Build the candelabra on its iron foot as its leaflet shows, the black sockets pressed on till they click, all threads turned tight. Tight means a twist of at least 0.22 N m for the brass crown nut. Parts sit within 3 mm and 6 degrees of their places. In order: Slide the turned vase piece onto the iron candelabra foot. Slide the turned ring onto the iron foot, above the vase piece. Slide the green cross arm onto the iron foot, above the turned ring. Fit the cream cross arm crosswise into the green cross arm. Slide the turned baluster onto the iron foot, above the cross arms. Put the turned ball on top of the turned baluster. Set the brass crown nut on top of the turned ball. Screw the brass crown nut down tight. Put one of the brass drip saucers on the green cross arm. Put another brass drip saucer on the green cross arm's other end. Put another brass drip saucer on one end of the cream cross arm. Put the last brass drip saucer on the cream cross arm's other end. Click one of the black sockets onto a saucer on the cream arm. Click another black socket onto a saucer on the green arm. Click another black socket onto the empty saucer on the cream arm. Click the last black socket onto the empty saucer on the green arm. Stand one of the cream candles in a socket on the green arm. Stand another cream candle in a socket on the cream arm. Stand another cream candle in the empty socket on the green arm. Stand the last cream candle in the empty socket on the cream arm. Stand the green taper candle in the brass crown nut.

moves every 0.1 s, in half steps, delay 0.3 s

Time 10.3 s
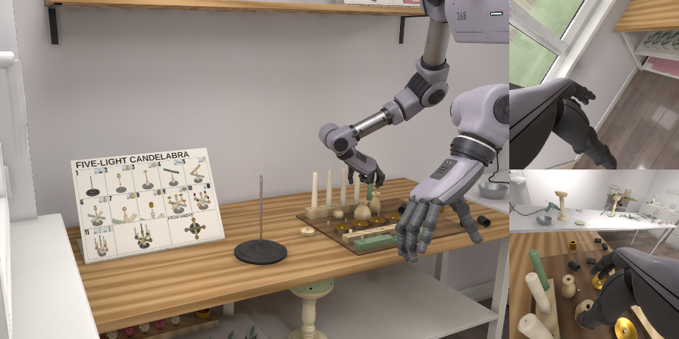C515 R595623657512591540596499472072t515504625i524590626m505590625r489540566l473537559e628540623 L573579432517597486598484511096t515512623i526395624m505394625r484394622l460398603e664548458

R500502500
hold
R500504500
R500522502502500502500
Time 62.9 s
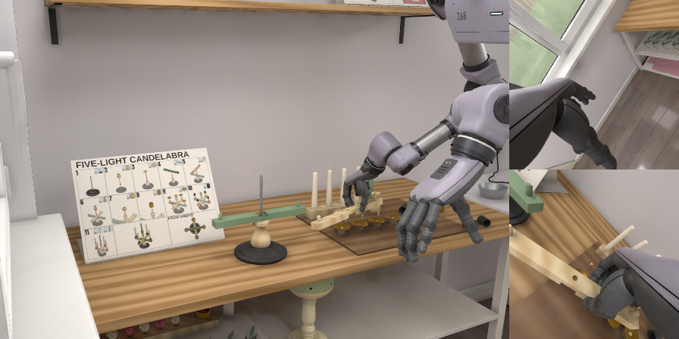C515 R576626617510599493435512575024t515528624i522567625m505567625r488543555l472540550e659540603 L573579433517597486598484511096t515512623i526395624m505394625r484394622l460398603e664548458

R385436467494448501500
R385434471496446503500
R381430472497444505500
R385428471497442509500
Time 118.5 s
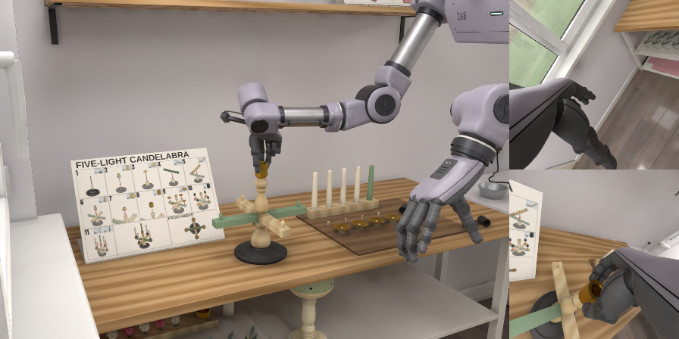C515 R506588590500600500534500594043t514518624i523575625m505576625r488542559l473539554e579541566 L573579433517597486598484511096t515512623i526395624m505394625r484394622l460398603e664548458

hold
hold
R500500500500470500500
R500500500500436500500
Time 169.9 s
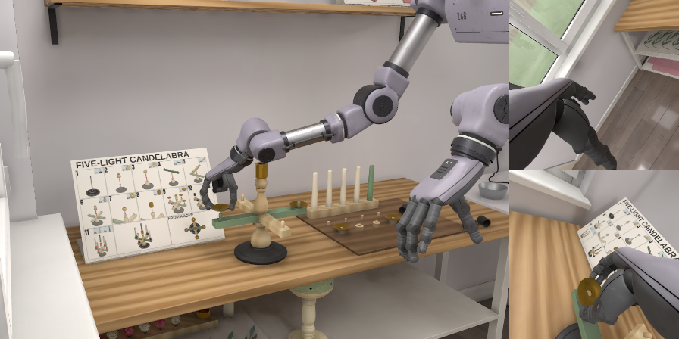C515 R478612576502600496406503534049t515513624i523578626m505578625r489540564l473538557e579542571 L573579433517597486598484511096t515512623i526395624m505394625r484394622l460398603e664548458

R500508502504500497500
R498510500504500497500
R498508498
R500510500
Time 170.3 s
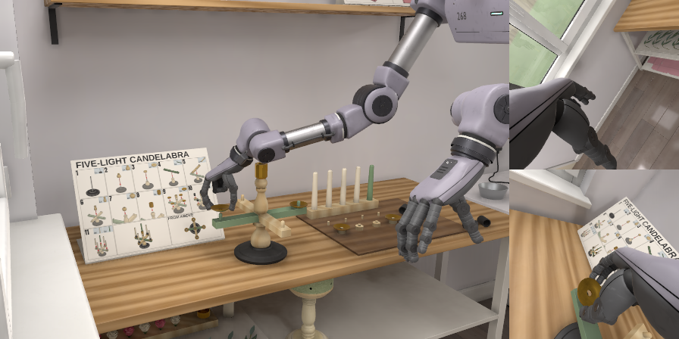C515 R478613576503600497406504534049t515513624i523578626m505578625r489540564l473538557e578541570 L573579433517597486598484511096t515512623i526395624m505394625r484394622l460398603e664548458

R502514500
R502516500
R500516500
R498516500
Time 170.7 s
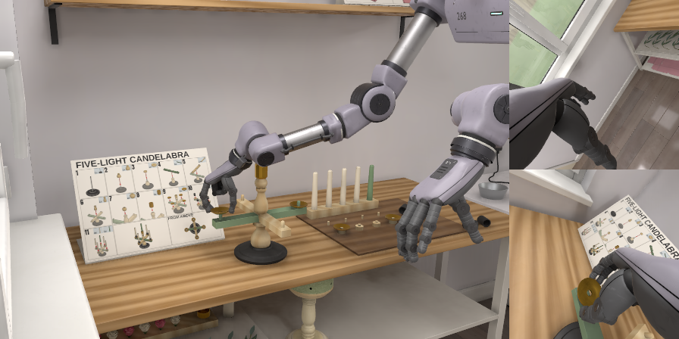C515 R478615576504600498406504534049t515513624i523578626m505578625r489540564l473538557e576541570 L573579433517597486598484511096t515512623i526395624m505394625r484394622l460398603e664548458

R498514500
R498508500
hold
hold
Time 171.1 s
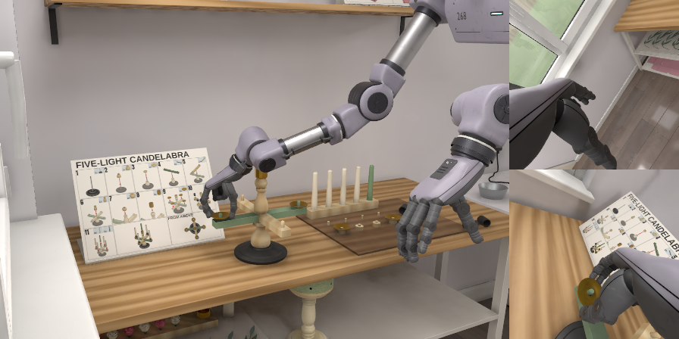C515 R478618576504600498406504534049t515513624i523578626m505578625r489540564l473538557e575539570 L573579433517597486598484511096t515512623i526395624m505394625r484394622l460398603e664548458

hold
hold
Rt501501500
Rt500499500i500499500m500499500
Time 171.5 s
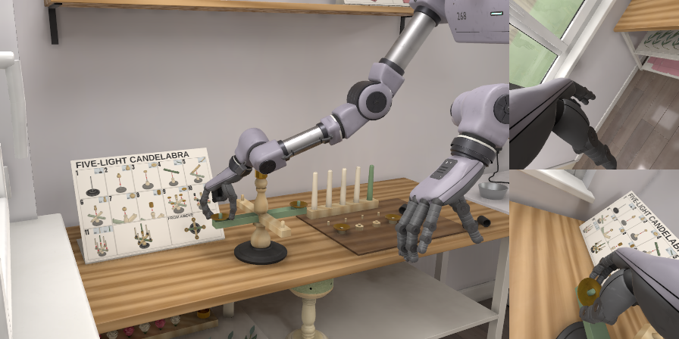C515 R478619576504600498406504534049t515513624i523578626m505578625r489540564l473538557e574539570 L573579433517597486598484511096t515512623i526395624m505394625r484394622l460398603e664548458

Ri500501500m500501500
hold
Rt500499500i500502500m500502500
Rt500498500i500502500m500502500
Ri500503500m500503500
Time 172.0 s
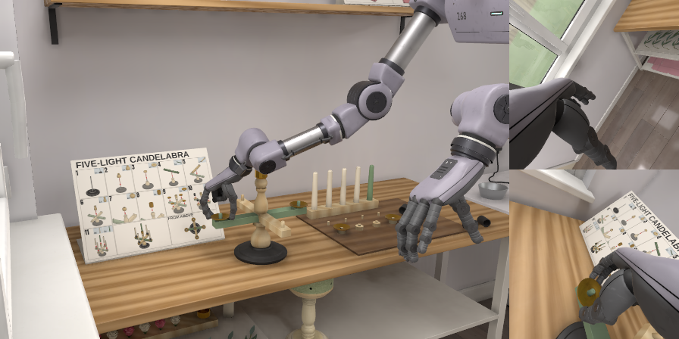C515 R478619576504600498406504534051t515512625i523578626m505578625r489540564l473538557e574539570 L573579433517597486598484511096t515512623i526395624m505394625r484394622l460398603e664548458

Rt500499500i500503500m500503500r500500501l500500501
R500486502t500498500i500504500m500504500l500500502
R501460506500502500500t500495500i501506500m500506500r500500502
R502448524498510500500t500496500
R505454554496522499500
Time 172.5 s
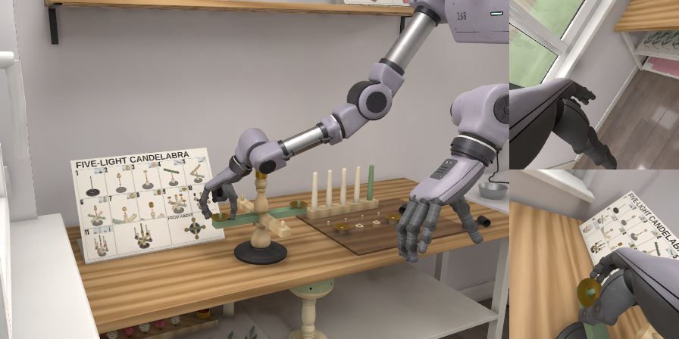C515 R478618576504600498406504534057t515510625i524582626m505582625r489540565l473538558e575540570 L573579433517597486598484511096t515512623i526395624m505394625r484394622l460398603e664548458

R519470588498534498500
R535482610498544498500
R557494616498552498500
R575504615500556498500
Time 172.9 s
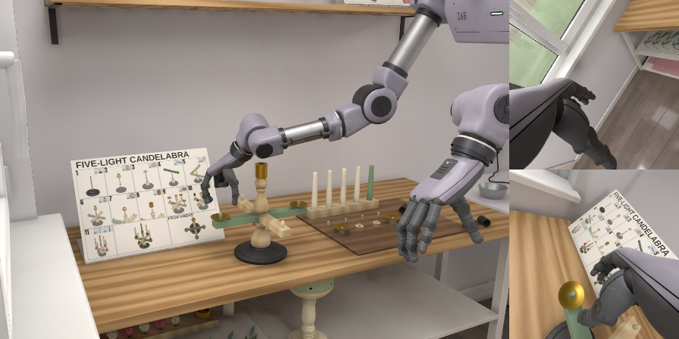C515 R480608587503600496413505548066t515506625i524587626m505587625r489540566l473538559e580543576 L573579433517597486598484511096t515512623i526395624m505394625r484394622l460398603e664548458

R591516604500556498500
R603528590499556496500
R615536576499554496500
R620542558497550496500
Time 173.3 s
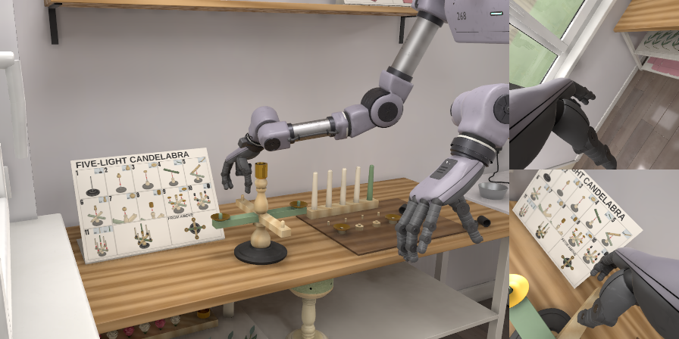C515 R494609610502600493437507578066t515506625i524587626m505587625r489540566l473538559e590547588 L573579433517597486598484511096t515512623i526395624m505394625r484394622l460398603e664548458

R622548546497546496500
R623548542497544494500
R626546539499542494500
R626542537499540496500
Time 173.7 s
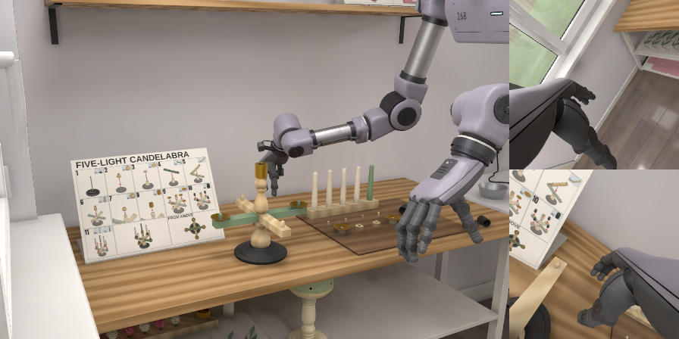C515 R519617624501600490470509595066t515506625i524587626m505587625r489540566l473538559e607550597 L573579433517597486598484511096t515512623i526395624m505394625r484394622l460398603e664548458

R626540535501540496500
R630536534501540496500
R627530533503540495500
R634530534503540495500
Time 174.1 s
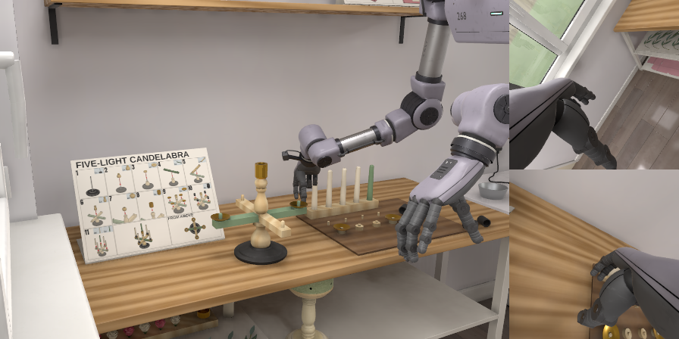C515 R547627632501599490501510599066t515506625i524587626m505587625r489540566l473538559e624549603 L573579433517597486598484511096t515512623i526395624m505394625r484394622l460398603e664548458

R631526532504540497500
R633522532506540497500
R635516529506540497500
R634514526506540497500
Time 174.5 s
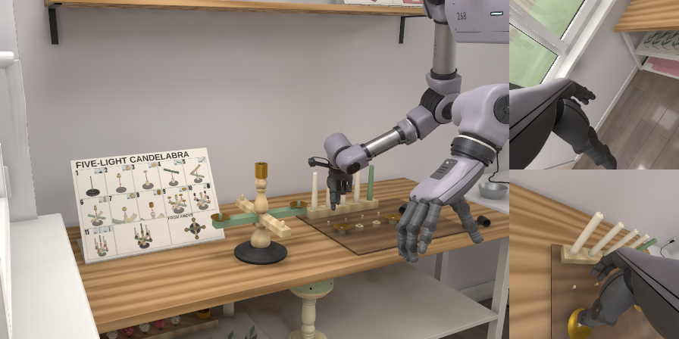C515 R575633639500600492531508595066t515506625i524587626m505587625r489540566l473538559e639545609 L573579433517597486598484511096t515512623i526395624m505394625r484394622l460398603e664548458

R628510525506538497500
R619506522506536497500
R599502519506530497500
R571502514506522499500
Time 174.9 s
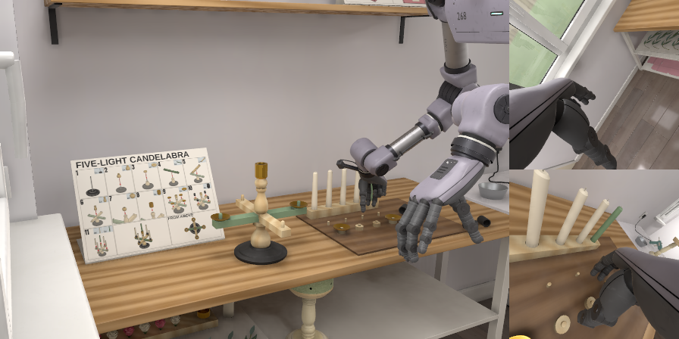C515 R603636644499600496557504582066t515506625i524587626m505587625r489540566l473538559e653538613 L573579433517597486598484511096t515512623i526395624m505394625r484394622l460398603e664548458

R542500507504514499500
R516500501
hold
hold
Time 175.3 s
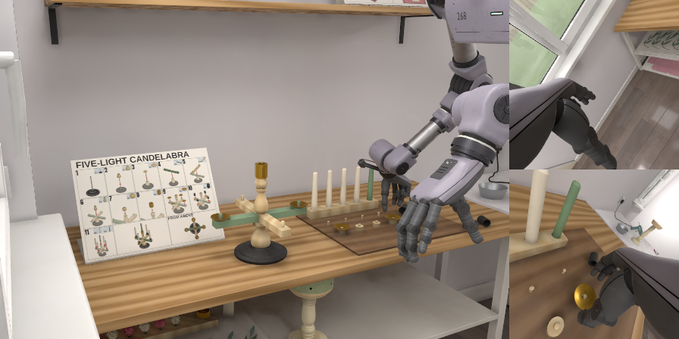C515 R619636648500600500570500571066t515506625i524587626m505587625r489540566l473538559e660533616 L573579433517597486598484511096t515512623i526395624m505394625r484394622l460398603e664548458

R500500500
R500502500
R502514500
R502528500
R502534500
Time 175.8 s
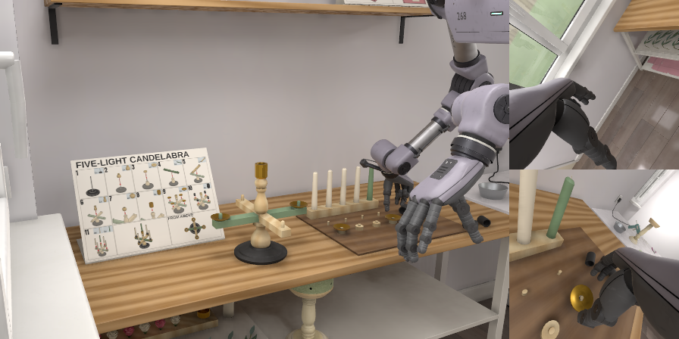C515 R619636648500600500571500571066t515506625i524587626m505587625r489540566l473538559e660533616 L573579433517597486598484511096t515512623i526395624m505394625r484394622l460398603e664548458

R500534500
R500530500
R500524498
R500512498
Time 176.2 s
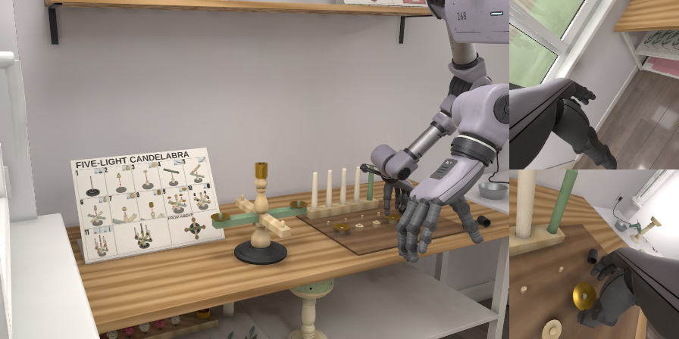C515 R620642648500600500571500571066t515506625i524587626m505587625r489540566l473538559e657537613 L573579433517597486598484511096t515512623i526395624m505394625r484394622l460398603e664548458

R500504500
hold
Rt500502500m500498500
Rt500505500i500496500m500495500
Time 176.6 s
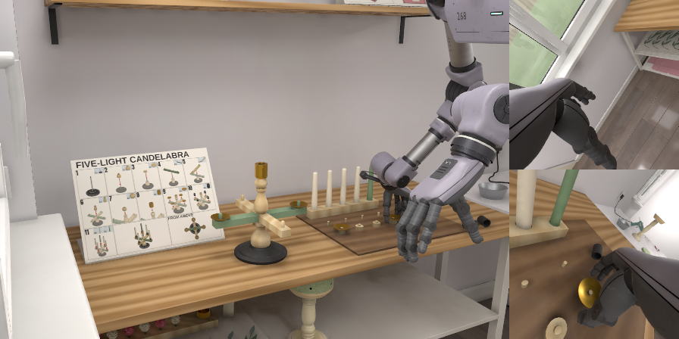C515 R620646648500600500571500571066t515506625i524587626m505587625r489540566l473538559e654539611 L573579433517597486598484511096t515512623i526395624m505394625r484394622l460398603e664548458

Rt500508500i499493500m500492500
Rt500510500i499490500m500495500
Rt500504500i500496500m500495500
Rt500503500i500496500m500496500
Rt501500500i500499500m500499500
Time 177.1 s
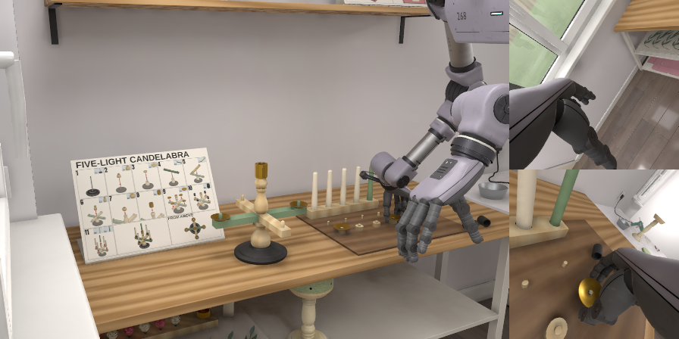C515 R620646648500600500571500571051t515514625i524580626m505580625r489540566l473538559e655539611 L573579433517597486598484511096t515512623i526395624m505394625r484394622l460398603e664548458

Rr500500499l500500499
Rr500500498
Rt500503500i500498500m500498500l500500498
hold
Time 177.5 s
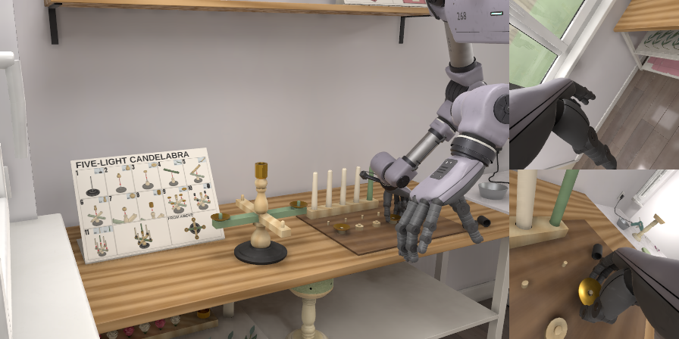C515 R620646648500600500571500571050t515514625i523578626m505579626r489540566l473538559e655539611 L573579433517597486598484511096t515512623i526395624m505394625r484394622l460398603e664548458

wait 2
R500478500t499502499r500501499
R498456500498500498500
R486450500493492497500
R467462496489480494500
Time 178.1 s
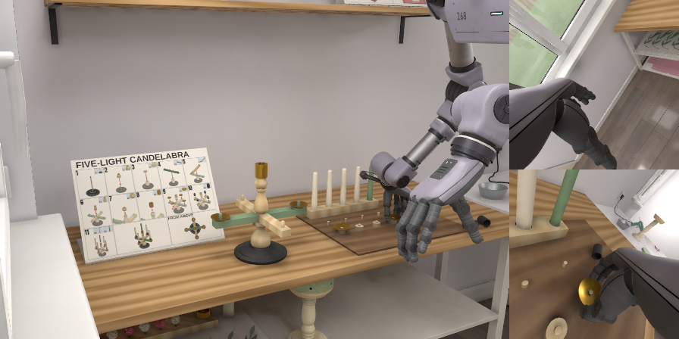C515 R620646648500600500571500571049t515514625i523578626m505578626r489540564l473538557e656538612 L573579433517597486598484511096t515512623i526395624m505394625r484394622l460398603e664548458

R439478490480466491500
R415494488474452490500
R392496486470444491500
R383494480468438493500
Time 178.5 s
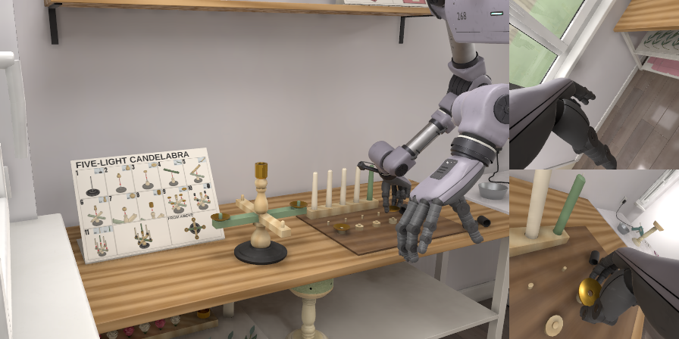C515 R615636647504600494563502577049t514514624i523578626m505578626r489541563l473538557e657535617 L573579433517597486598484511096t515512623i526395624m505394625r484394622l460398603e664548458

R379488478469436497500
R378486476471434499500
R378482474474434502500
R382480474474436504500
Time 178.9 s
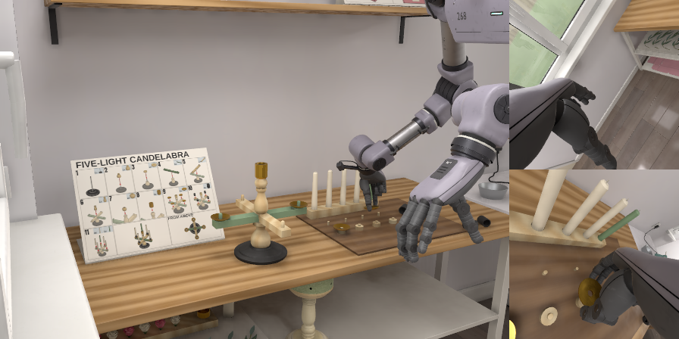C515 R593635642516596477527519595049t514514624i523578626m505578626r489541563l473538557e645539618 L573579433517597486598484511096t515512623i526395624m505394625r484394622l460398603e664548458

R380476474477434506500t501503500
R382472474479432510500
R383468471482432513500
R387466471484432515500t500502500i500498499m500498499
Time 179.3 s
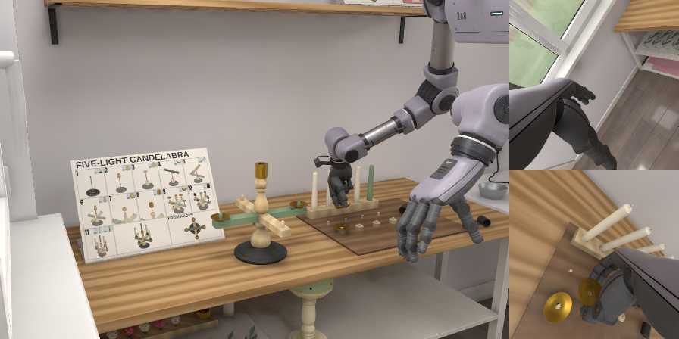C515 R568631637528591469481537591049t514514624i523578626m505578626r489541563l473538557e631542619 L573579433517597486598484511096t515512623i526395624m505394625r484394622l460398603e664548458

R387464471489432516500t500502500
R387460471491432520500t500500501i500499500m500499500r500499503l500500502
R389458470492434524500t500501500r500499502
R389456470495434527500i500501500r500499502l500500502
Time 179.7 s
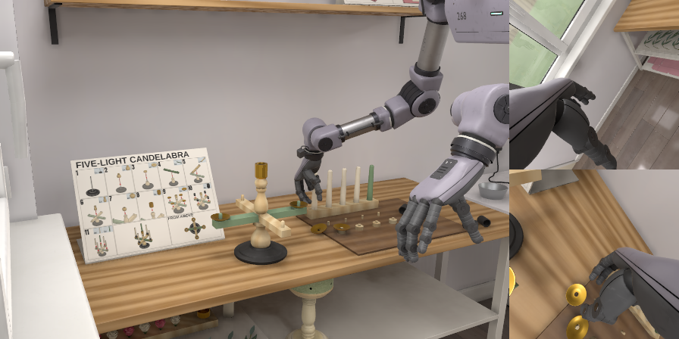C515 R543624631535590474437543564044t515517624i523576625m505577625r489541563l473538557e618544618 L573579433517597486598484511096t515512623i526395624m505394625r484394622l460398603e664548458

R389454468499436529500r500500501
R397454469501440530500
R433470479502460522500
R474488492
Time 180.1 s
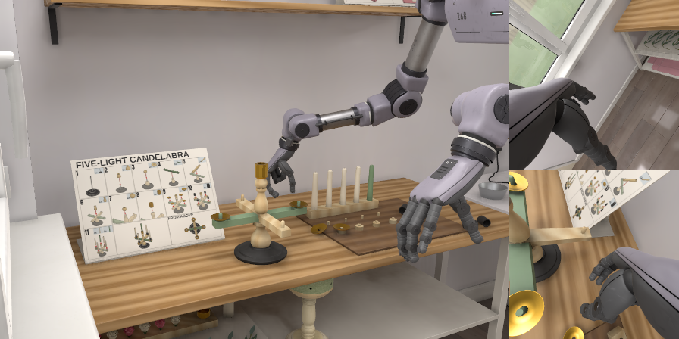C515 R519615625528595486408531524043t515518624i523576625m505576625r489540565l473538559e605543616 L573579433517597486598484511096t515512623i526395624m505394625r484394622l460398603e664548458

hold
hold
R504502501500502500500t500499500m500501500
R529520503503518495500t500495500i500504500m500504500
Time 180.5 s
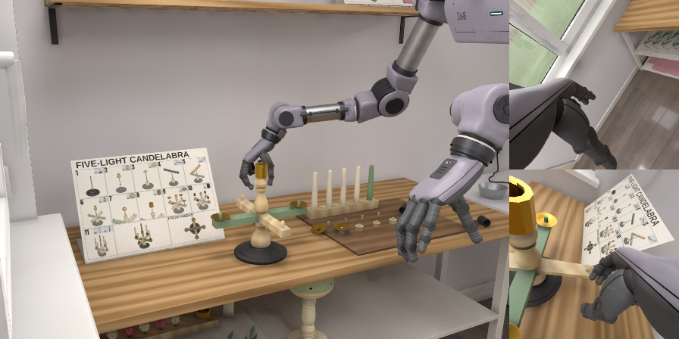C515 R507610622519598493402519501043t515518624i523576625m505576625r489540566l473538559e600543615 L573579433517597486598484511096t515512623i526395624m505394625r484394622l460398603e664548458

R560540506507538493500t500492500i501507500m500507500
R591556509511554492500t500490500i501510500m500510500
R610562512513564494500t500492500
R624562511516568499500
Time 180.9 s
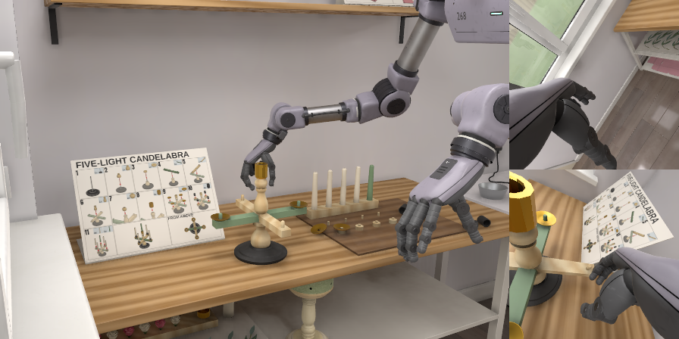C515 R511613622521598492403521511048t515516624i523578625m505579625r489540566l473538559e606544613 L573579433517597486598484511096t515512623i526395624m505394625r484394622l460398603e664548458

R627556508517566505500
R629550506516562509500
R629544504515558514500
R630536502513552516500
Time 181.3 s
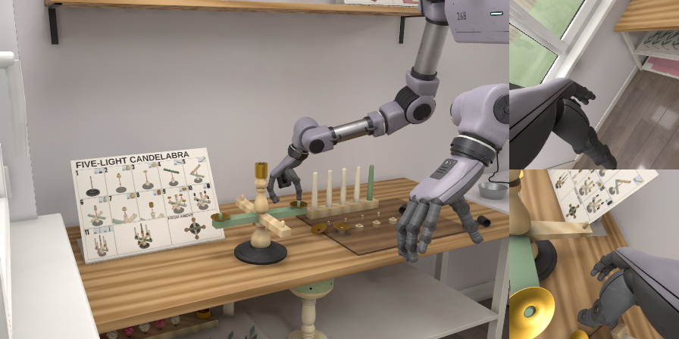C515 R535625624519598492419520555065t515507624i524587625m505587625r489540566l473538559e626548607 L573579433517597486598484511096t515512623i526395624m505394625r484394622l460398603e664548458

R618528500511544516500
R591520500509532515500
R561512500506520511500
R530506499503510506500
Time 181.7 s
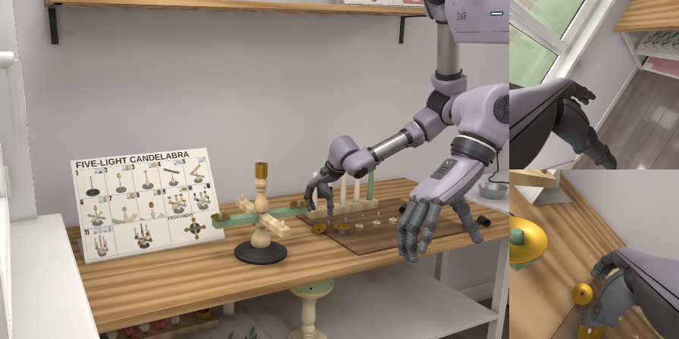C515 R561634625507600497446506584066t515506624i524587625m505587625r489540566l473538559e646546601 L573579433517597486598484511096t515512623i526395624m505394625r484394622l460398603e664548458

R512502500
hold
hold
R500516500
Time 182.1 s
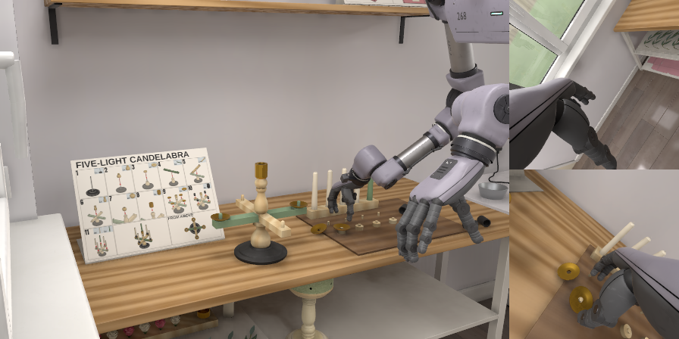C515 R572636625500600500458500591066t515506624i524587625m505587625r489540566l473538559e652544599 L573579433517597486598484511096t515512623i526395624m505394625r484394622l460398603e664548458

R498530502
R498534500
R500532500
R502530500
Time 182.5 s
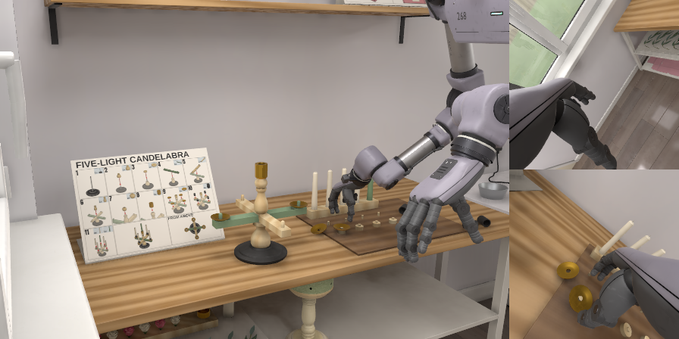C515 R572638625500600500458500591066t515506624i524587625m505587625r489540566l473538559e650545599 L573579433517597486598484511096t515512623i526395624m505394625r484394622l460398603e664548458

R502524500
R500514500
hold
hold
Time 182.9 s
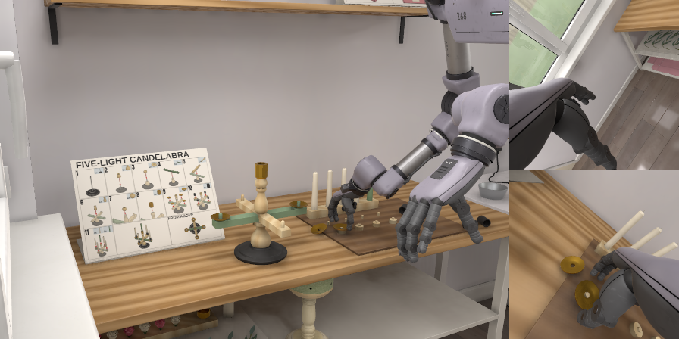C515 R572645626500600500458500591066t515506624i524587625m505587625r489540566l473538559e646547597 L573579433517597486598484511096t515512623i526395624m505394625r484394622l460398603e664548458

Rt500503500i500497500m500498500
Rt500507500i499494500m500495500
Rm500492500
Rt500505500i499495500m500495500
Rt500504500i500495500m500495500
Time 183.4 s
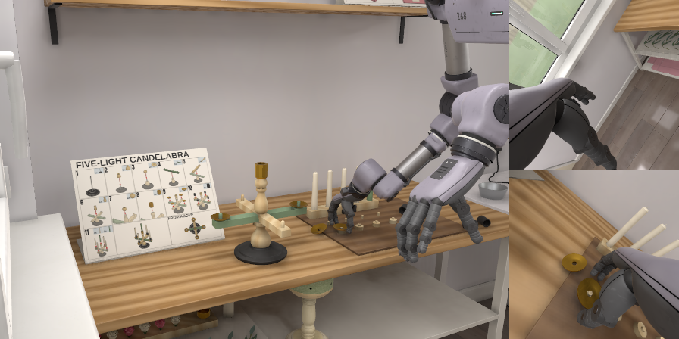C515 R572646626500600500458500591063t515508624i524585625m505586625r489540566l473538559e646547597 L573579433517597486598484511096t515512623i526395624m505394625r484394622l460398603e664548458

Rt500504500i500495500m500495500
Rt500501500i500500501m500499500
Ri500501500r500500499l500500499
Rt500501500r500500498
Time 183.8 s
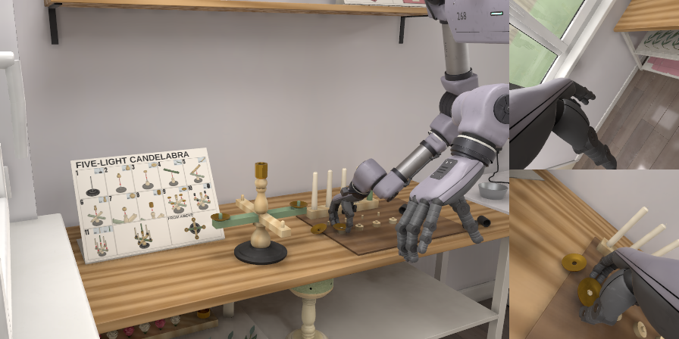C515 R572646625500600500458500591050t515513624i523578625m505579625r489540566l473538559e646547597 L573579433517597486598484511096t515512623i526395624m505394625r484394622l460398603e664548458

Rt500503500i500498500m500498500l500500498
Rr500500498
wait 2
R500476500
R500454498500500498500
R496450489499496494500
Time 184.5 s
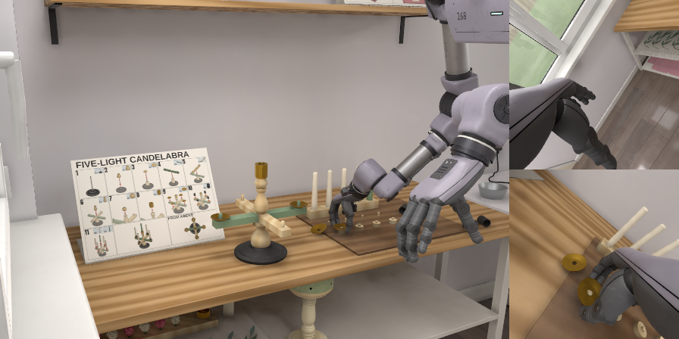C515 R572646626500600500458500591049t515514624i523578626m505578626r489540563l473538557e646547597 L573579433517597486598484511096t515512623i526395624m505394625r484394622l460398603e664548458

R487456474496488489500
R476466443491476481500
R467474414483464474500
R461476393477454474500
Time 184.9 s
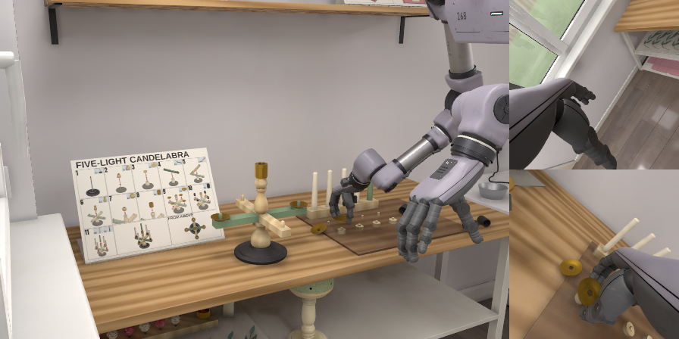C515 R571636623504600498454503589049t515514624i523578626m505578626r489540563l473538557e650545598 L573579433517597486598484511096t515512623i526395624m505394625r484394622l460398603e664548458

R458472385474446476500
R458470387473440482500
R453466392472436489500
R439460407475434498500
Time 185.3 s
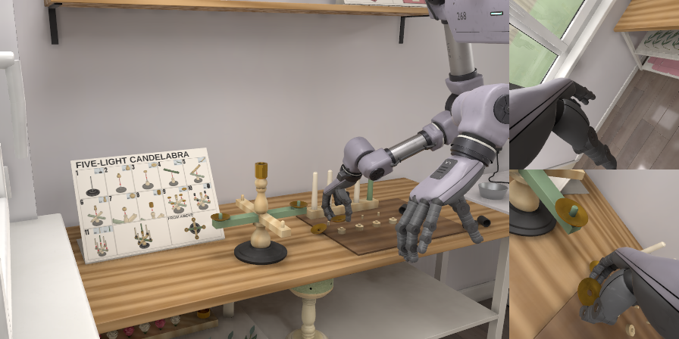C515 R564631602524596489431525568049t515514624i523578626m505578626r489540563l473538557e646548589 L573579433517597486598484511096t515512623i526395624m505394625r484394622l460398603e664548458

R424456426481434507500
R414450438486434515500
R411448444489436520500
R410446447492436526500
